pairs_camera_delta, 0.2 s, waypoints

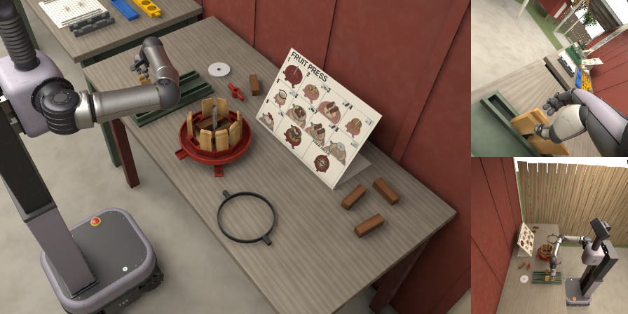R -347 -313 1721, 0 64 76, -58 -62 52, 26, tips 13 21 104, 20 60 105, 5 59 105, -8 34 55. Base. Camera 1245, 0 -64 -77

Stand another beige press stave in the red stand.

position x=+1 y=+15 z=+16 rotation rx=+0.0 ry=-0.2 rz=-0.2 grip=+1 thumb thumb_x=+0 thumb_y=-2 thumb_z=+0 index index_x=+0 index_y=-1 index_z=+0 middle middle_x=+0 middle_y=+0 middle_z=+0 ring ring_x=+0 ring_y=+0 ring_z=+0 | base forward=+0 left=+0 turn_left=+0.0
